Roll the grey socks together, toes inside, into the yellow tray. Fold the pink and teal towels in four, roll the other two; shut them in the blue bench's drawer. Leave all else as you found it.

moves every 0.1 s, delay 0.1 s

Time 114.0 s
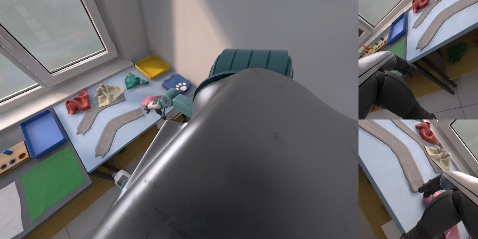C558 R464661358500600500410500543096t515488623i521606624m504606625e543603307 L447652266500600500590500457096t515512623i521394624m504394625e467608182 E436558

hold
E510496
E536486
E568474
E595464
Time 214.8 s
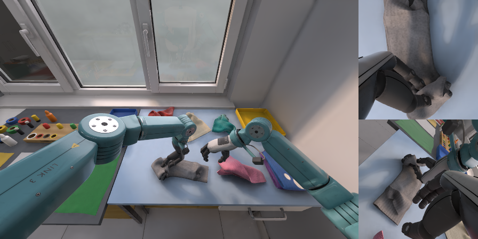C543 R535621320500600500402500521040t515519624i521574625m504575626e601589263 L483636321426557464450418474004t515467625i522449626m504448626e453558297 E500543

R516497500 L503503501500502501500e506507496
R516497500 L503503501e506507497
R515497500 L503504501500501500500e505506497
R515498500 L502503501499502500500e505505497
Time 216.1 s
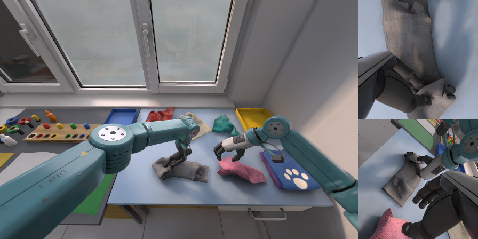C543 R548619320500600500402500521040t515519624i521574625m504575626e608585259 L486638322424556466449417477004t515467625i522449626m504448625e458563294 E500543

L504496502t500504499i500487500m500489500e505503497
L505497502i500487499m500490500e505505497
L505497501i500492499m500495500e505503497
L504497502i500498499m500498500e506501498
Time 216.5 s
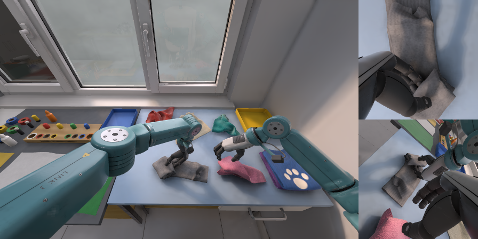C543 R548619320500600500402500521040t515519624i521574625m504575626e607585259 L488637323424556466449417477019t515470624i521436626m504436625e460564293 E500543

L504497502i500501500e507500497
L504497502e507500497
L504497502m500501500
L503498501
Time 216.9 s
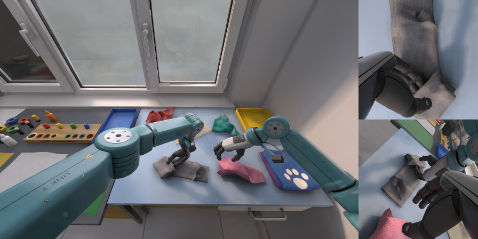C543 R548619320500600500402500521040t515519624i521574625m504575626e607586259 L489635324424556466449417477020t515471624i521436625m504435625e463564292 E500543

hold
L500500500
hold
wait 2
L501494501502500497500t500504500i500495500m500495500
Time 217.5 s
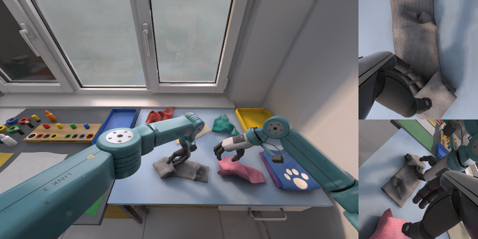C543 R548619320500600500402500521040t515519624i521574625m504575626e607586259 L490635324424556466449417477020t515471624i521436625m504436625e464564292 E500543

L502487501503500493500t500510500i500490500m500490500
L500483501505501489500t500515500i500485500m500485500
L498483499506501486500
L495485498506501485500
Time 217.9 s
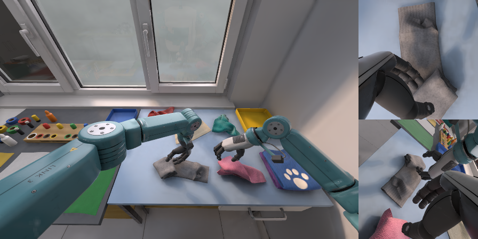C543 R548619320500600500402500521040t515519624i521574625m504575626e607586259 L490630324431566471439425473043t515482624i521424626m504424625e454562296 E500543

L494488497506502484500
L493490497506502484500
L493491496505502485500
L493491496505502485500e460499495
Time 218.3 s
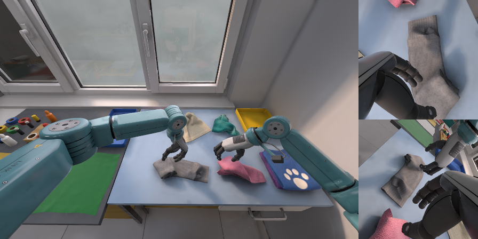C543 R548619320500600500402500521040t515519624i521574625m504575626e607586259 L488626324448583479424444469051t515486624i521420625m504420625e433561298 E500543

L493491497506502484500
L492492497506502484500
L491495496505502485500
L491499497505502484500
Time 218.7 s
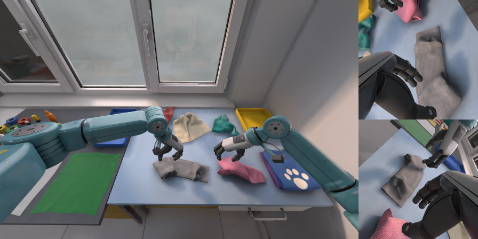C543 R548619320500600500402500521040t515519624i521574625m504575626e608585259 L486623323465593488413463468052t515487624i521420625m504420625e416561294 E500543

L490502498505502484500
L489503498504502484500
L489503497504502484500
L490504497505502484500
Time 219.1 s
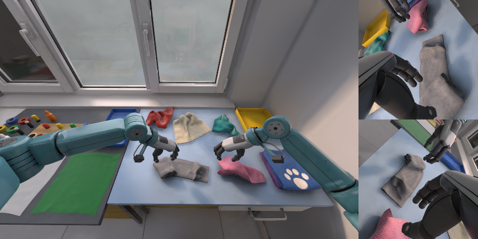C543 R548619320500600500402500521040t515519624i521574625m504575626e608585259 L483623322490599496406489469052t515487624i521420625m504420625e402565286 E500543

L490504497505502484500
L490504497505502484500
L490504497505502484500
L490505497505502484500
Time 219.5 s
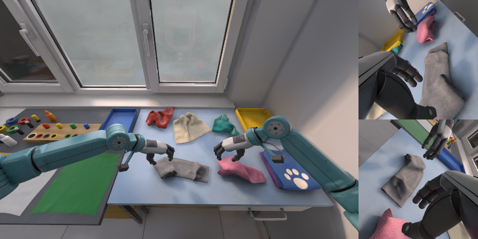C543 R548619320500600500402500521040t515519624i521574625m504575626e608585259 L480625321513599504405514472052t515487624i521420625m504420625e392569276 E500543

L490504498505502485500
L492504499504501487500
L494503499503501491500
L497502500501500495500
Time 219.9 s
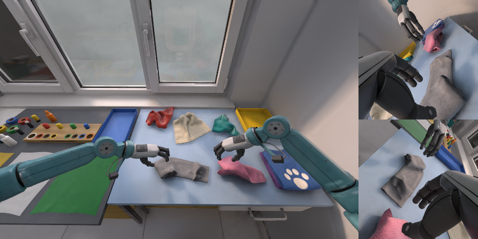C543 R548619320500600500402500521040t515519624i521574625m504575626e608585259 L477626320532594509409533475052t515487624i521420625m504420625e386573267 E500543

hold
L500500499500500500500
L500500499
Le500497502
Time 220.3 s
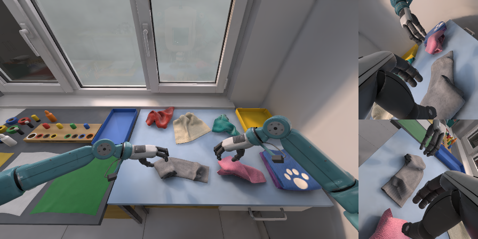C543 R548619320500600500402500521040t515519624i521574625m504575626e608585259 L476626320536593510411537475052t515487624i521420625m504420625e385574265 E500543

hold
hold
hold
L501503500500497500500t500501500i500499500m500499500
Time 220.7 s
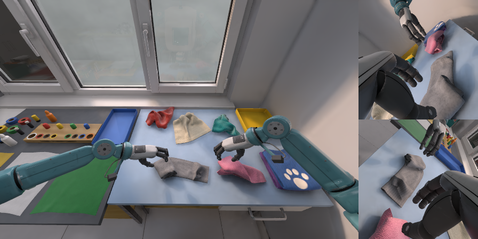C543 R548619320500600500402500521040t515519624i521574625m504575626e607585259 L476626320536593510410537475052t515487624i521420625m504420625e385574266 E500543

L501506500500494500500
L502510500500490500500
L503513500500488500500
L504514499500489500500
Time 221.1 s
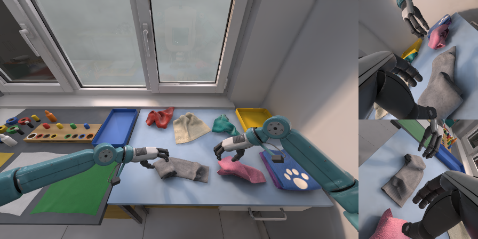C543 R548619320500600500402500521040t515519624i521574625m504575626e608586259 L477630320534593514414537466053t515487624i521419625m504419625e385574265 E500543

L503514499500490500500
L501515500
L500515500
L500513501500499500500
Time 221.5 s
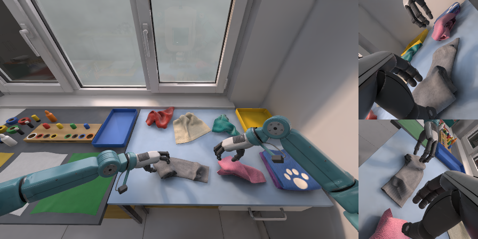C543 R548619320500600500402500521040t515519624i521574625m504575626e608586259 L478636320533593518418537457053t515487624i521419625m504419625e386578263 E500543

L500509500
L500505500
hold
hold
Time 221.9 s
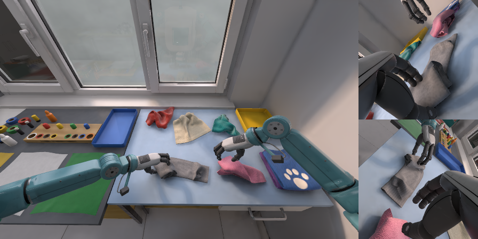C543 R548619320500600500402500521040t515519624i521574625m504575626e608586259 L478639320533593518418537456053t515487624i521419625m504419625e387579263 E500543

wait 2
Lt500496500i500504500m500504500
L500501500t500494500i500505500m500505500
L500501500501500499500i500505500m500505500
L500501500t500496500i500505500m500505500
L500501501t500497500i500505500m500505500
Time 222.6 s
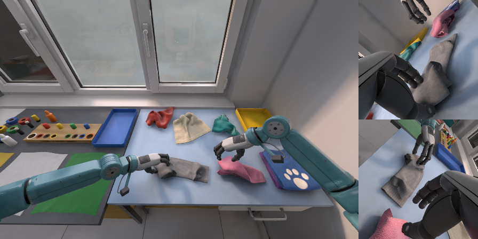C543 R548619320500600500402500521040t515519624i521574625m504575626e607586259 L478639320533593518419538456043t515482624i521424626m504424625e387579263 E500543

Lt500497500i500505500m500505500
Lt500497500i500505500m500505500
L500501500t500496500i500506500m500505500
L500501500500500499500t500496500i500506500m500505500
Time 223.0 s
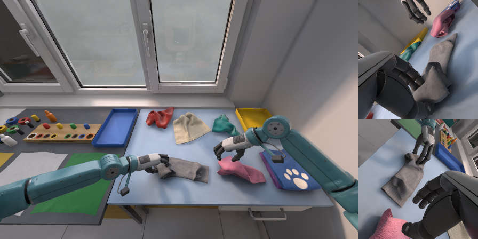C543 R548619320500600500402500521040t515519624i521574625m504575626e607586259 L478640320533592519419538456034t515479624i521430626m504430625e387579263 E500543

Lt500496500i500506500m500505500
L500501501t500496500i500506500m500505500
Lt500496500i500506500m500505500
L501501500t500496500i500506500m500505500
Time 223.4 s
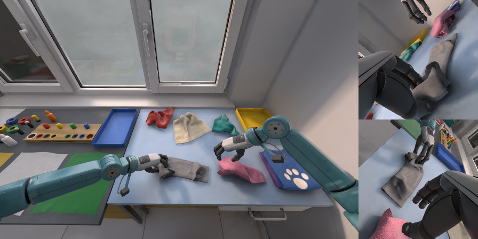C543 R548619320500600500402500521040t515519624i521574625m504575626e608586259 L478640321534592519419539456023t515475624i521437626m504436625e387579263 E500543

L501501500501500499500t500495500i500507500m500505500
Lt500495500i500507499m500505500
L500501500t500495500i500508499m500505500
L500502500t500494500i500508499m500506500
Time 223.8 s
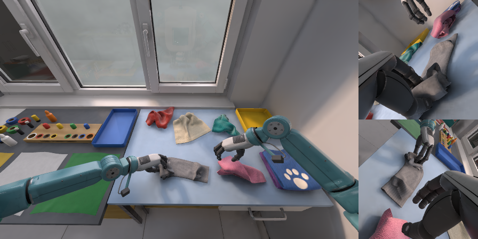C543 R548619320500600500402500521040t515519624i521574625m504575626e607586259 L478640321535592519419540457015t515472625i521443626m504441626e387579264 E500543

Lt500493500m500506500
L500502500t500497499i500504499m500507499
Lm500508499
L500503500500500500500m500508499
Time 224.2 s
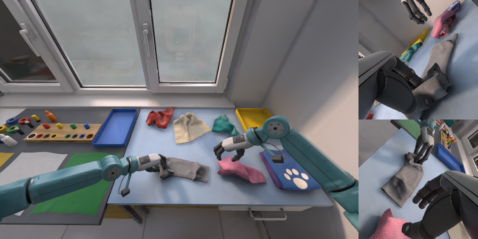C543 R548619320500600500402500521040t515519624i521574625m504575626e607586259 L478640321535592520419540457010t515471625i522446627m504446627e387579264 E500543

Lt500490498i499507498m500503498
Lt501486497i499509497m500503496
Lt501483496i499511496m500504496
L500502500t501484496
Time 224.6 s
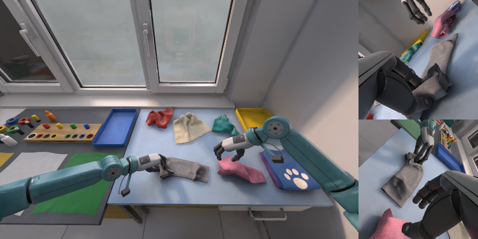C543 R548619320500600500402500521040t515519624i521574625m504575626e607586259 L478640321535591520419541457008t515470625i522447626m504447626e387579264 E500543

hold
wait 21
L495499500
L489497500499500502500
L483495501498500503500e490483503
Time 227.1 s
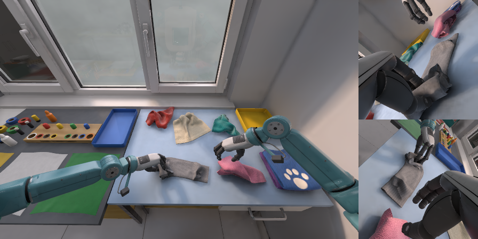C543 R548619320500600500402500521040t515519624i521574625m504575626e607585259 L477640321535592520419540457008t515470625i522447626m504447626e387578264 E500543

L479493502498500503500
L475495503498500503500
L474498502498500503500
L474499502499500503500
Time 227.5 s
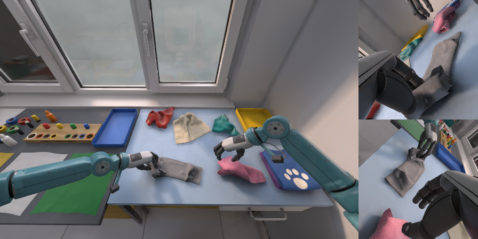C543 R548619320500600500402500521040t515519624i521574625m504575626e607585259 L468638322531594517418535455008t515470625i522447626m504447626e382571264 E500543

L476499502499501503500
L480499502
L485499502499500501500
L492500501
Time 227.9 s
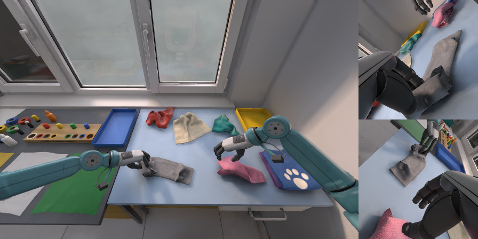C543 R548619320500600500402500521040t515519624i521574625m504575626e608585259 L458637322528595516416532456008t515470625i522447626m504447626e379569261 E500543

hold
hold
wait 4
L501498500498501503500
L502496501497502506500
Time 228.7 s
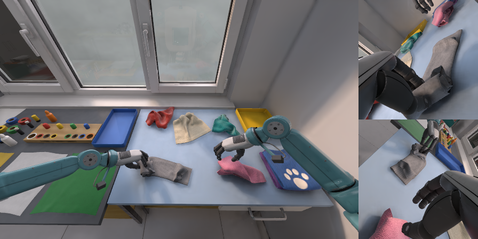C543 R548619320500600500402500521040t515519624i521574625m504575626e608585259 L457637322527595515416531455008t515470625i522447626m504447626e378569260 E500543

L504494502496503509500e504484518
L505493502495503511500
L505492502494503512500
L505493502494504513500
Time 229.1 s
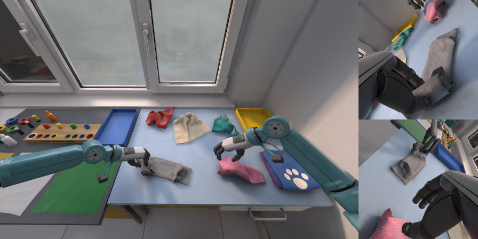C543 R548619320500600500402500521040t515519624i521574625m504575626e607586259 L458635323516598509412519457008t515470625i522448626m504447626e380564266 E500543

L505493502494504513500
L506494502494504513500
L508495502495505513500
L509496502496505513500
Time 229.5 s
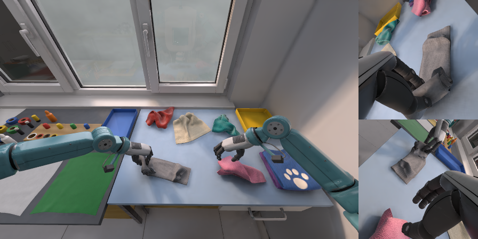C543 R548619320500600500402500521040t515519624i521574625m504575626e607586259 L460632323496600499408495462007t515470625i522448626m504447626e385560274 E500543

L509497501496505513500
L509497501496505513500
L509497501496505513500
L509497501496505513500
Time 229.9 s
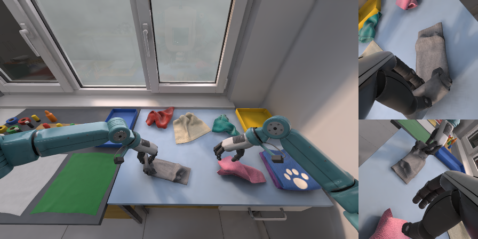C543 R548619320500600500402500521040t515519624i521574625m504575626e607586259 L463631324477597494408476470007t515470625i522448626m504447626e393558283 E500543

L509498501496505513500e526491519
L509498501496505512500
L510499501496505513500
L510501500497505513500
